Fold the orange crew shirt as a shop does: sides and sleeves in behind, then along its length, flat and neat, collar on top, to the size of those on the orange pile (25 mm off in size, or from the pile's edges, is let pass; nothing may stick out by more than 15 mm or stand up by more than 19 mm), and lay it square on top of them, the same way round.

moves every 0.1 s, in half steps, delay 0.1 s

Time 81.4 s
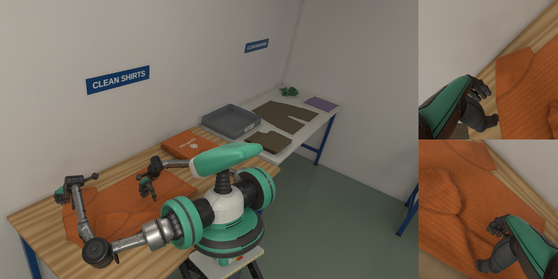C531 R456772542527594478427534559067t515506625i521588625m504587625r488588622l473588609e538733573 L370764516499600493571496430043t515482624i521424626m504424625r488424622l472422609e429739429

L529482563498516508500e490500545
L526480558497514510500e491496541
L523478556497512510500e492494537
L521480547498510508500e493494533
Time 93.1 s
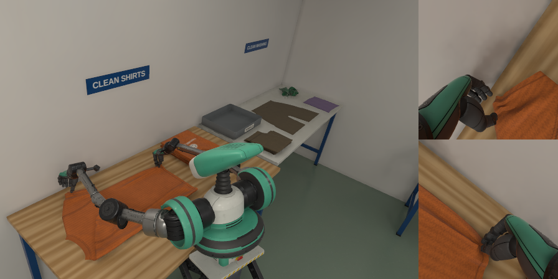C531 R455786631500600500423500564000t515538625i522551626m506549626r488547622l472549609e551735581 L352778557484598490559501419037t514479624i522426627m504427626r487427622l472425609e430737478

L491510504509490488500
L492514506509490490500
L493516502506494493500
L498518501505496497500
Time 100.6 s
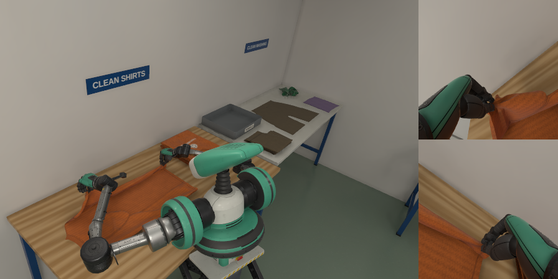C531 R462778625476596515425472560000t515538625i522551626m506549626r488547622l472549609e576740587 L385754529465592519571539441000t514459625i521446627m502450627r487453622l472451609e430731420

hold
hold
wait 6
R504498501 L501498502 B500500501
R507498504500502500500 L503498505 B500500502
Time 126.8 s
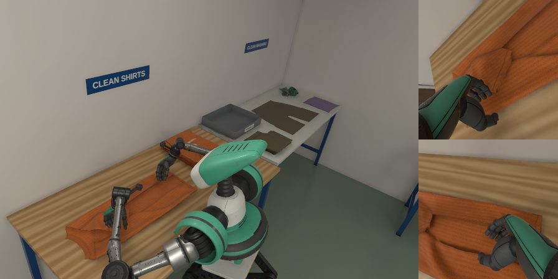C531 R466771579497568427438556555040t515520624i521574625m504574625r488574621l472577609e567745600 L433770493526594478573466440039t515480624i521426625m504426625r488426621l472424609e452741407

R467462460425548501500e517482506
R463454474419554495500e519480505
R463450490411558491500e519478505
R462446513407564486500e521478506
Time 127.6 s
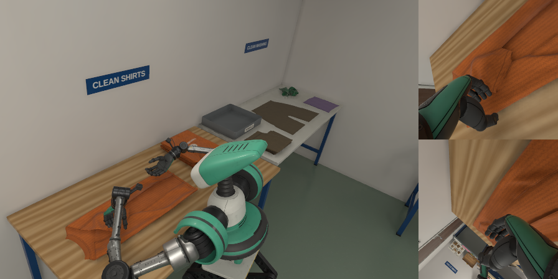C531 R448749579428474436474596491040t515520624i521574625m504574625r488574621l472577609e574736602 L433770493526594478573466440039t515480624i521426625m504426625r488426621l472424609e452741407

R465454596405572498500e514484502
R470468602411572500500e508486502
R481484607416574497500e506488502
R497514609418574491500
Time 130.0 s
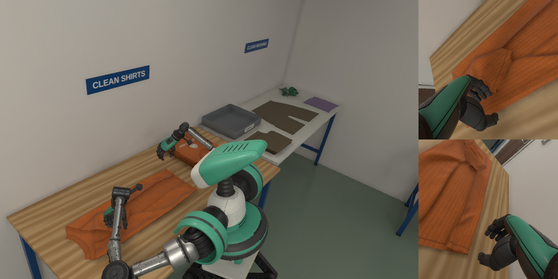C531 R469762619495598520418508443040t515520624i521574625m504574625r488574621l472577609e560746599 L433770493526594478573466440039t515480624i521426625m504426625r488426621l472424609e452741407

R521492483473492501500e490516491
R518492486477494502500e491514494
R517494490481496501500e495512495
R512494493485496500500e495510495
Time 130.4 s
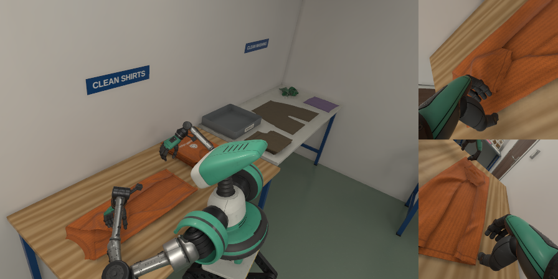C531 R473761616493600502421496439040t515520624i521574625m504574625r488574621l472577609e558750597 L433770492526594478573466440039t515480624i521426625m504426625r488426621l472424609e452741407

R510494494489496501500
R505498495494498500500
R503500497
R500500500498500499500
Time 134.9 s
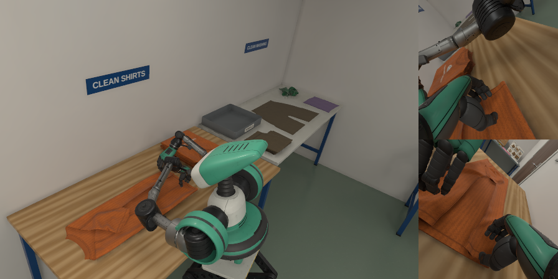C531 R471783617500600500437500423036t515521624i521573625m504572625r488573621l472575609e550753593 L501775581500600500441500419036t515478624i521428625m504427625r488427621l472425609e465738482

L522534528500506500500e524488527
L520532526500506500500e525490525
L514520516e517494515
L507508506e505498503
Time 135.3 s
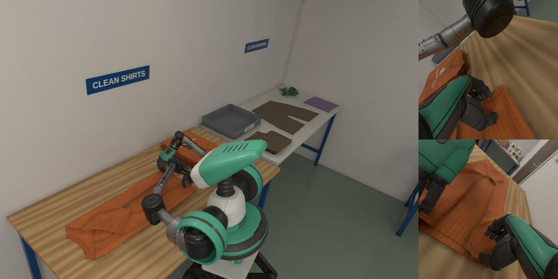C531 R471783617500600500437500423036t515521624i521573625m504572625r488573621l472575609e550753593 L506782587500600499437499422036t515478624i521428625m504427625r488427621l472425609e470735488

hold
hold
hold
R500504500 L500506500
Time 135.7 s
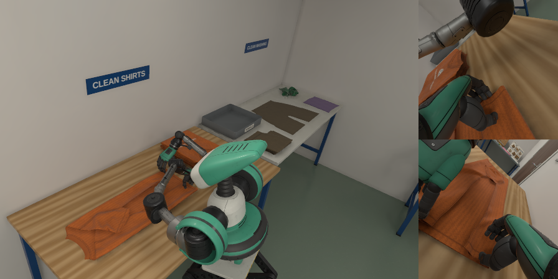C531 R471783617500600500437500423036t515521624i521573625m504572625r488573621l472575609e550753594 L507783588500600500437500423036t515478624i521428625m504427625r488427621l472425609e471735488

R500512500 L501512498
R499518498 L499518498
R499520498 L499518498
R499520498 L499520498
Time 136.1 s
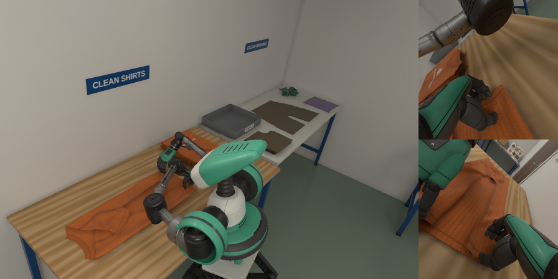C531 R471785617500600500437500423036t515521624i521573625m504572625r488573621l472575609e550754593 L507785588500600500437500423036t515478624i521428625m504427625r488427621l472425609e471736488

R499520498 L499520498
R499518498 L499520498
R501514498 L499518498
R500510500 Lm500499501r500501500l500502500
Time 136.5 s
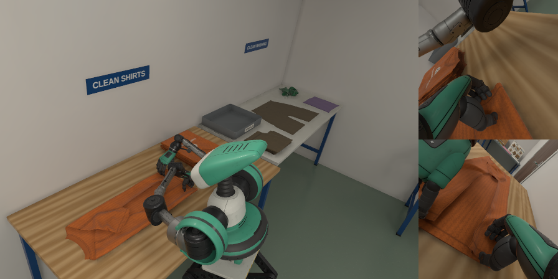C531 R471789616500600500437500423036t515521624i521573625m504572625r488573621l472575609e550755592 L506788588500600500437500423036t515478624i521428625m504427625r488427621l472425609e471738488

Rt501500501m500501500 Lt501496500i500502500m500500501r500505500l500505500
Lt501491499i500504500m500501500
Lt501488498i500506499m500502500
Rt501501500i501500500 Lm500502500r500502500l501502500
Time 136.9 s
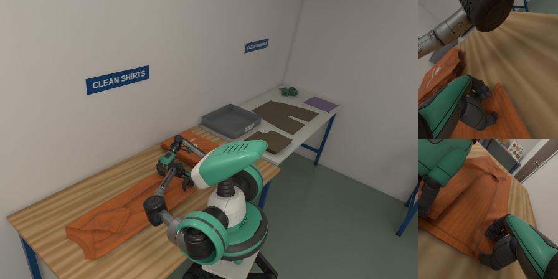C531 R471790616500600500437500423037t514521624i521573625m504572625r488573621l472575609e550755592 L507788587500600501437501423033t515477624i521429625m504428625r488430621l472429609e471738488

Lt501494499m500502500r500502500l501502500
Li500503500m500502500r500502500l500502500
Lt500500501i500502501m500501501r500502500
Lt500502501i500501501m500500501l500501500
Lt500503501m500500501r500502500l500502500
R499504502t502501500 L496510499m500501501r500502500
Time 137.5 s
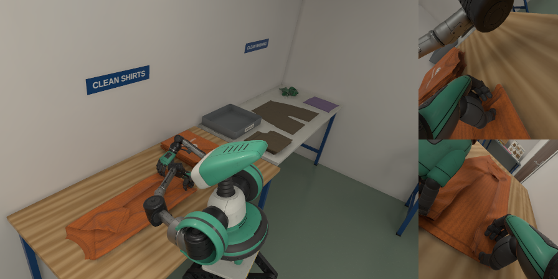C531 R471790616500600500437500423037t515521624i521573625m504573625r488573621l472575609e550755592 L507788588500600501437501423024t515470623i521432625m504430624r488434621l472432609e471738488

R499502502 L496504499l500502500
L496502499
Ri499499500 Lt500502501r500501500
Rt501500500 L497504497l500501500
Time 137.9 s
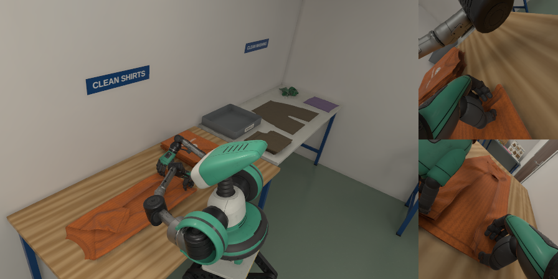C531 R471790616500600500437500423036t515521624i522573625m504573625r488573621l472575609e550755592 L507788588500600500437500423025t515472624i521432625m504431625r488436621l472434609e471738488

hold
Lm500501500r500501500l500501500
Rt500504500i500497500m500497500r500496500l500495500 Lt500497500i500503500m500502500
R499504498t500505500i500496500m500496500r500495500l500494500 L497504497t501487497i500508499m500505499
R497504495i500496500m500496500r500495500l500494500 L493504494t502476492i500514496m500508498r500501500l500501500
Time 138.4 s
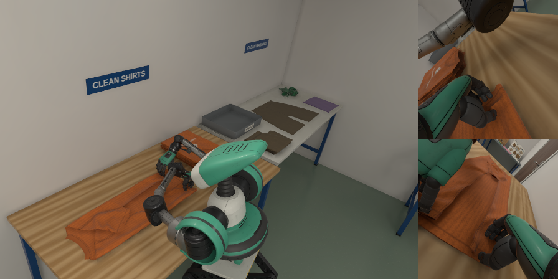C531 R471789616500600500437500423035t515522624i521571625m504572625r488573621l472574609e550755592 L506788587500600500437500423025t515472624i521433625m504432625r488437621l472435609e471738488

R495502495t500504500i500495500m500496500r500495500l500495500 L493504494t503472488i499516495m500509497r500502500l500502500
R495502495t500504500i500495500m500496500r500495500l500495500 L493502494500500500500t503480491i499512496m500508498r500503500l500503500
R495504495t500505500i500495500m500496500r500495500l500495500 L495502495t502486494r500503500l500503500
R495504495t500505500i500495500m500496500r500495500l500495500 L495502495i500512496m500504499r500503500l500503500
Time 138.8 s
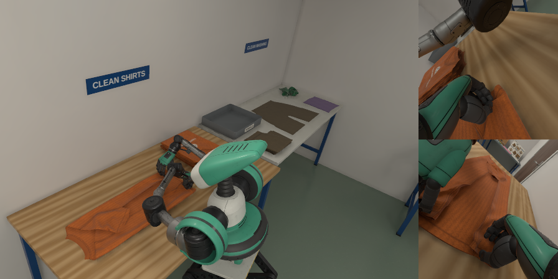C531 R470789615500600500437500423025t515526624i521566625m504567625r488566621l472566609e550756592 L506788586500600500437500423000t515452618i520441624m504440623r488439621l472437609e470738487

R495504495t500505500i500495500m500496500r500495500l500495500 L497502495t502491496i500512496m500504499r500504500l500503500
R495504495t500505500i500495500m500496500r500495500l500495500 L495500495t502491496l500503500
R496504493t500506500i500494500m500496500r500495500l501495500 L495502495t502490495i499512495m501504499r500503500l500503500
R496504493t500506500i500494500m500495501r500495500l501495500 L493502494t502489495i499513495m501504499r500503500l500503500
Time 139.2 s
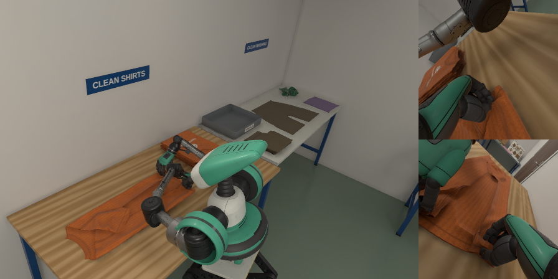C531 R469789615500600500437500423016t515530625i521560626m504562625r488559622l472560609e550756592 L505788585500600500437500423000t516449618i521443624m504444622r488443621l472441609e469739486

R495504495t500507499i500494499m500495500r500495500l500495500 L495502495
R497504495t500508499i500493499m500495500r500495500l500495500 L495502495m500504499
Rt500507499i500493499m500494499r500495500l500495500 Lt502488494i499514495m500505499r500501500l501501500
Rt500503499r500495500l500495500 Lr500501500
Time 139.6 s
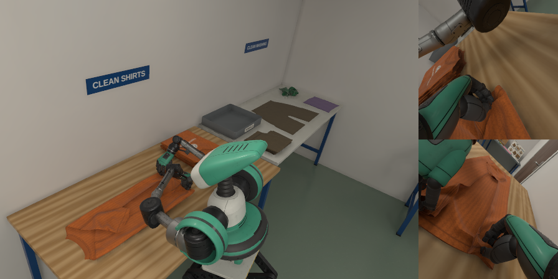C531 R468789613500600500437500423008t515533625i521555626m504556626r488553622l472554609e549756592 L504788584500600500437500423000t516448618i521444624m505445623r488446621l472444609e468739485

R500504500i500493498m500494499r500495500 Lt503487494i498514495r500502500l500502500
Rm500494500 L500500500t503486493m500505498
R500500500 L500496500t503485493i498514494
R500494500t500507498i500498499m500499499 L498492499i499515494m500506498r500501500l500501500
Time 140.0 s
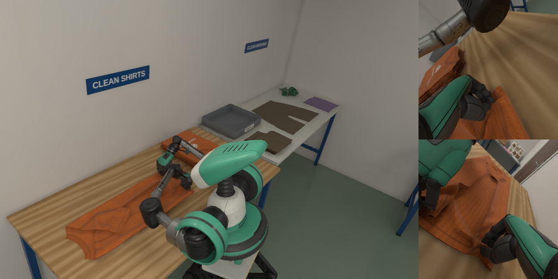C531 R468789613499600500437500423004t515532625i521551626m504551626r487548622l472549609e549756592 L504788584500600500437500423000t515449619i521445625m504446624r488447621l472446609e468739484

R498486499t501520494i499492497m500496497 L496484499t504485492r500501500
R497476495t503530488i498486494m501493495 L495476497r500502500l500501500e491480496
R494466492t504534485i498482492m501491495 L494466492t504484491i498516493l500501500e487468495
R492462490t504532485 L494462490m501506497e483462494
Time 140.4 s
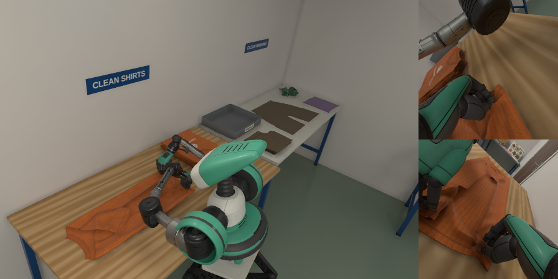C531 R468787613500600500437500423001t515536624i520552626m504551626r488547622l472549609e549755592 L503785584500600500437500423000t514449619i522445625m503446624r488449621l472447609e467737484

R493462488 L494460490e484468492
R492468490t504532485i499481491m500490495 L492468490m501505498
R495478495 L495478495
L499492498t505484492
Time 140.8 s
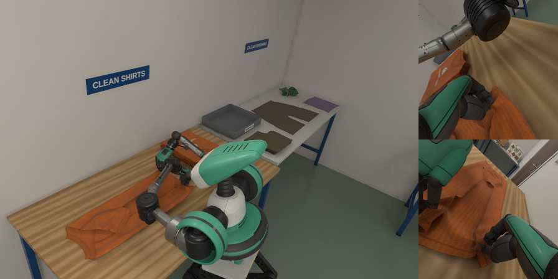C531 R466780611500600500436500423000t515537624i521552626m504552626r488547622l472549609e548754592 L502778582500600500437500423000t513449619i519445625m504447623r488450621l472447609e464731483

Ll500501500
Li501517493
hold
Lr500499500l501499500
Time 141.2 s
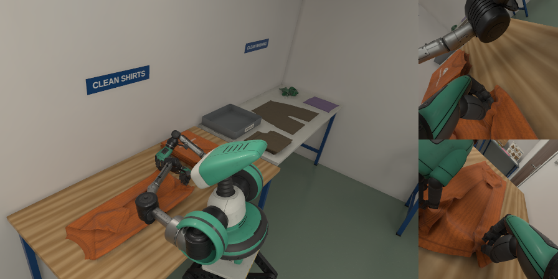C531 R466779611500600500436500423000t516537624i523552626m503552626r488547622l472549609e547753592 L501777582500600500437500423000t514448619i520445625m504447624r488450621l472448609e463730482

Lt504484491m500506497
R502502501 L502506501l500499500
R501506502 L503512503t503491495i498512496m500504499
R503508503 L505518503t502499499i499507498m500502500
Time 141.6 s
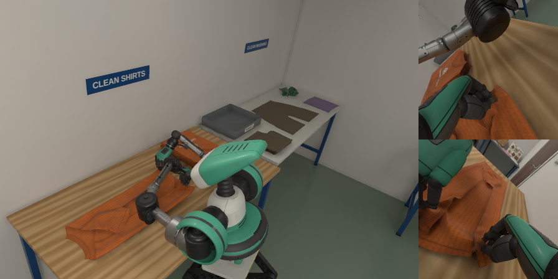C531 R466779611500600500437500423000t516537624i523552626m503552626r488547622l472549609e547753592 L501778582500600500437500423000t514448619i522446625m504447624r488449621l473447609e463730482

R503510503 L507522504t500507502i499502500m500500501
R505510505 L507524504t500509502i499501500m500498501
R505512505 L507526506t500503501i499503499m500499500r500502500l500502500
R505512505 L507524506t502490496i499510496m501503498
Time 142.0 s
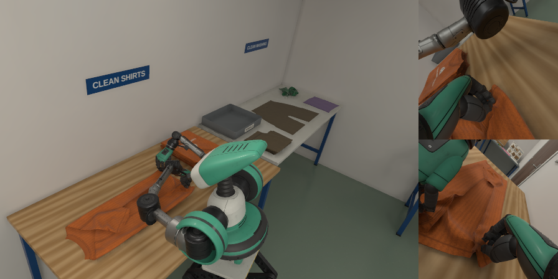C531 R467781612500600500436500423000t516537624i523552626m503552626r488547622l472549609e548754592 L503782583500600500436500423000t514454621i522446626m503447625r488449621l472447609e465733483

R505510503 L507522506t504478490i498515493m501507497
R503508503 L505520505t504479489m501507497
R503506503 L505516503t504481490
R501504502 L502510501t505482491i498514493
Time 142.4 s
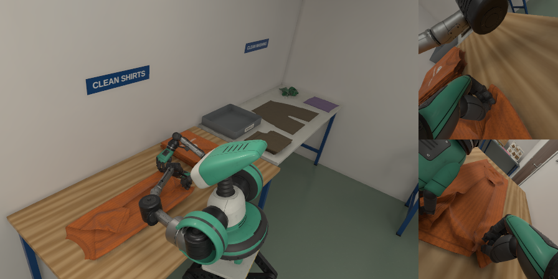C531 R467783612500600500437500423000t516537624i523552626m503552626r488547622l472549609e549754592 L504787584500600500437500423000t514450620i522448625m504447625r488451621l472449609e467735485

L500504500
hold
Li495510495r500501500
hold
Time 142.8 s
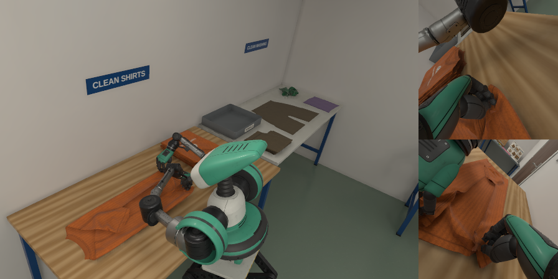C531 R468784613500600500437500423000t516537624i523552626m503552626r488547622l472549609e549754592 L504787584500600500437500423000t515447619i525452623m504447625r488451621l472449609e467736485

L502500501t503488493i497507496m500505497r499498501l500499500
L504502501t503506501i500494501m500494500r499492501l497489502
L505502503t503525506i500481503m500481501r499473502l498479502
L505502505t501538506i500472503m499477501r499473500l499475500
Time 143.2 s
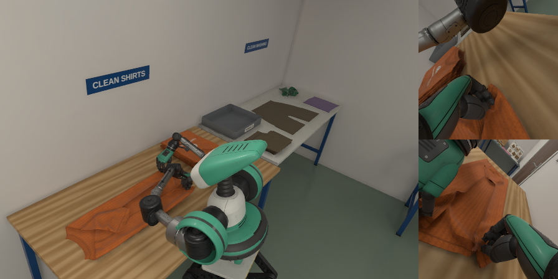C531 R467784613500600500437500423000t516537624i523552626m503552626r488547622l472549609e549754592 L504788584500600500437500423000t513447618i522449624m503444624r487446622l470443611e467736485

L507500506i500479502m501479501r501480499l502481498
L507500506t501522500i500483499m501483500r502489498
L507502506t501513499i499489498m502487500r501495499l502495499
L505500505i499491499m501491500r500499500
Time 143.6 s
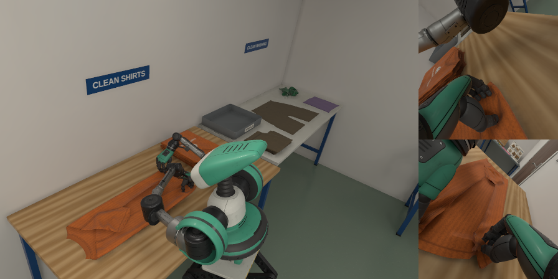C531 R467784613500600500437500423000t516537624i523552626m503552626r488547622l472549609e549754592 L505788585500600500437500423049t515485624i521422625m504420625r488420621l472420609e468736486

L505500503t500505499i500495499m500500501
L503498503t500499500i500497500m499499500l500501500
L505500505t501486499i500506500m499502500r500502500
L505500505t501474497i500513500m500505499
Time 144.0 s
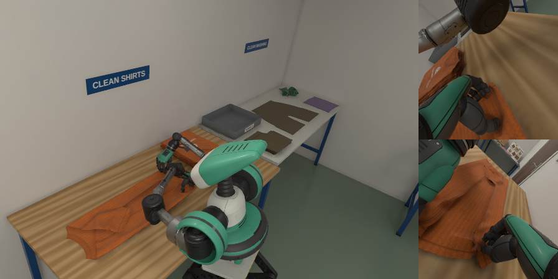C531 R467784613500600500437500423000t516537624i523552626m503552626r488547622l472549609e549754592 L506788586500600500437500423058t515489624i521416624m504415625r488420622l472419609e469736487

L505500505t502467493i500518499m500508499
L503500503t501478495m500508500r500503500l500503500
L503498503t500494499i500506499m500506500r500506500l500507500
L504494501t499505503i500501500m500505500r500508500l500509500
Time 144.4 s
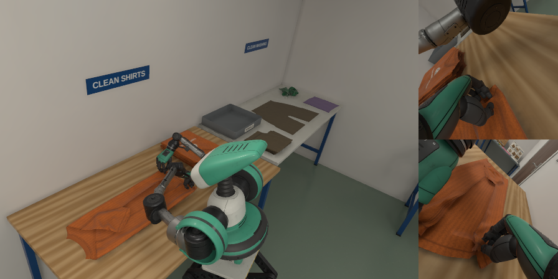C531 R468784613500600500437500423000t516537624i523552626m503552626r488547622l472549609e549754592 L507788587500600500437500423013t517457618i521434624m504424624r488423622l472421609e471736488

L505486503t499509504i500499501m500503500r500507500l500507500
L509480504t499508503r500505500l500505500
L513478505t499516503i500495501m500502501r500498500l500498500
L513480505t499519502i500490501m500496501r500491500l500491500
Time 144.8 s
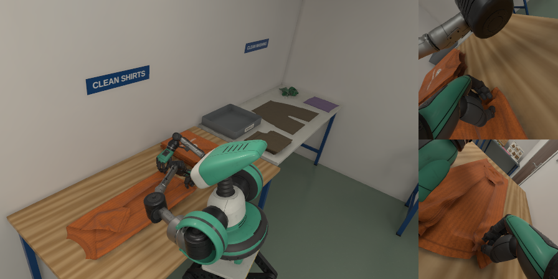C531 R467784613500600500437500423000t516537624i523552626m503552626r488547622l472549609e549754592 L508785588500600500437500423021t515466623i521433625m504427624r488431622l472430609e471735489

L511486505t500517502i500489501m500493501r500489500l500489500e505486505
Lt500510500
hold
L501500498
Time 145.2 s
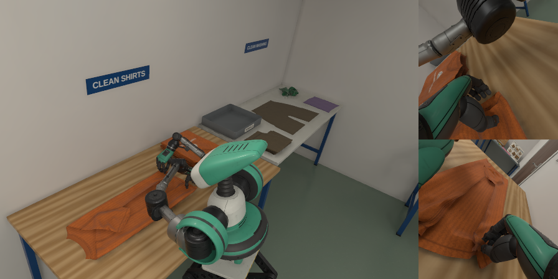C531 R468783613500600500437500423000t516537624i523552626m503552626r488547622l472549609e549754592 L510783589500600500437500423048t515485624i521422626m504421626r488421622l472419609e472732490

hold
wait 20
L499504498
L499508498
L497512495
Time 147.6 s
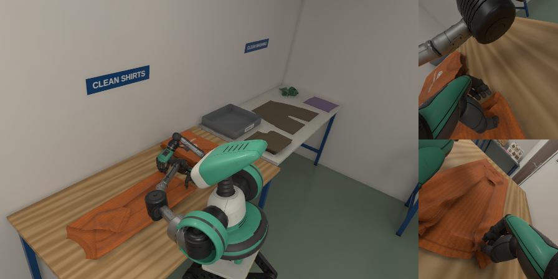C531 R468784613500600500437500423000t516537624i523552626m503552626r488547622l472549609e549754592 L510783589500600500437500423049t515486624i521421626m504421626r488420622l472419609e472733490

L498514493
L496516493
L496516493
L495514495
